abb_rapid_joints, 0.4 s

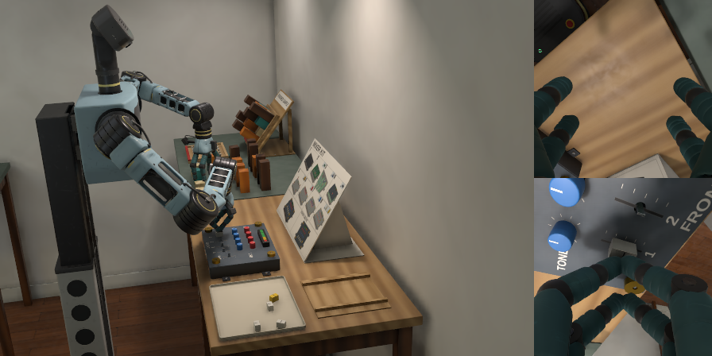R joints 40 22 -72 105 -122 82 51, 327 39 79, -14 30 -94, -93 -37 2, 0, tips 18 -6 130, 19 4 130, -19 6 131, -19 -5 131. L joints 86 91 -106 132 77 -75 -84, 329 333 155, 0 0 -100, 60 80 0, 80, tips 19 48 131, 19 -48 131, -19 -47 131, -19 47 131. Torso joints 831. Base. Camera 181 -1826 902, 16 93 -34, 98 -18 -4
T_ROB_R: MoveAbsJ [40.3,21.9,-72.0,104.8,-121.9,81.9,51.2], vmax, fine, tool0;
T_ROB_R: g_MoveTo 0.0;
T_ROB_R: Set_thumb [18.0,-6.3,130.3];
T_ROB_R: Set_index [18.6,4.4,130.4];
T_ROB_R: Set_middle [-18.6,5.5,130.7];
T_ROB_R: Set_ring [-18.6,-5.3,130.7];
T_ROB_L: MoveAbsJ [86.2,90.7,-105.9,131.6,76.7,-75.1,-84.0], vmax, fine, tool0;
T_ROB_L: g_MoveTo 80.2;
T_ROB_L: Set_thumb [18.7,48.0,131.1];
T_ROB_L: Set_index [18.6,-48.3,131.1];
T_ROB_L: Set_middle [-18.6,-47.4,131.0];
T_ROB_L: Set_ring [-18.6,47.4,131.1];
Set_torso [830.6];
Set_base [0.0,0.0,0.0];

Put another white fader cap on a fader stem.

T_ROB_R: MoveAbsJ [36.9,32.2,-67.2,113.4,-122.4,79.5,59.2], vmax, fine, tool0;
T_ROB_R: Set_thumb [18.2,3.6,125.9];
T_ROB_R: Set_index [18.6,-11.9,121.8];
T_ROB_R: Set_middle [-18.6,-9.6,123.0];
T_ROB_R: Set_ring [-18.6,10.0,122.2];
T_ROB_L: MoveAbsJ [86.2,90.9,-105.8,132.0,76.5,-75.3,-83.8], vmax, fine, tool0;
T_ROB_L: g_MoveTo 80.3;
T_ROB_L: Set_thumb [18.7,48.3,131.1];
T_ROB_L: Set_index [18.6,-48.0,130.7];
T_ROB_L: Set_middle [-18.6,-47.8,131.0];
T_ROB_L: Set_ring [-18.6,47.8,131.1];
Set_base [0.1,-0.1,0.0];
